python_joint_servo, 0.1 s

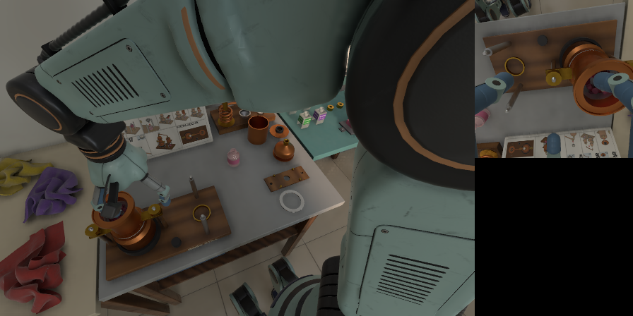R joints -36 2 104 -8 65 -4, 339 230 229, 3 0 -100, 73 68 2, 98, tips 0 -57 147, 49 28 147, -49 28 147. Torso joints 184. Base. Camera 43 170 627, 53 -33 -78, -52 -85 0
arm.servo_j([-0.628, 0.031, 1.815, -0.138, 1.127, -0.068])
arm.gripper.move(0.098)
arm.move_thumb(0.000, -0.057, 0.147)
arm.move_index(0.049, 0.028, 0.147)
arm.move_middle(-0.049, 0.028, 0.147)
torso.move(0.184)
base.move(0.000, 0.000, 0.000)

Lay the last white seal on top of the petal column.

arm.servo_j([-0.533, -0.062, 1.956, -0.121, 1.071, -0.063])
arm.move_index(0.049, 0.028, 0.146)
arm.move_middle(-0.050, 0.029, 0.147)
